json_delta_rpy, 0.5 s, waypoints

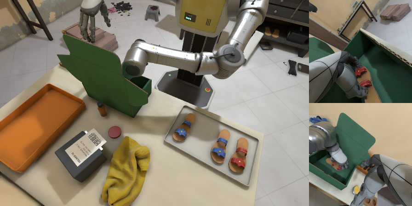R 585 -279 239, 0 0 -100, 100 0 0, 104, tips 9 -10 133, 25 112 135, 7 113 135, -11 113 131. L 708 -166 32, 23 0 -97, -1 100 0, 54, tips 13 -14 134, 26 -84 135, 7 -85 135, -12 -81 131. Base. Camera 1038 203 619, -52 -26 -81, -47 88 2

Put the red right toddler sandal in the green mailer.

{"right": {"position": {"x": 0.0, "y": 0.1, "z": 0.1}, "rotation": {"roll": -0.1, "pitch": 0.0, "yaw": 0.0}}, "left": {"position": {"x": -21.7, "y": 2.4, "z": 53.6}, "rotation": {"roll": -0.4, "pitch": 5.8, "yaw": 3.8}, "grip": 0.85, "thumb": {"thumb_x": -2.6, "thumb_y": 14.7, "thumb_z": 0.0}, "index": {"index_x": -1.3, "index_y": -22.6, "index_z": -0.9}, "middle": {"middle_x": 0.0, "middle_y": -21.6, "middle_z": -1.0}, "ring": {"ring_x": 1.0, "ring_y": -24.9, "ring_z": -0.9}}}
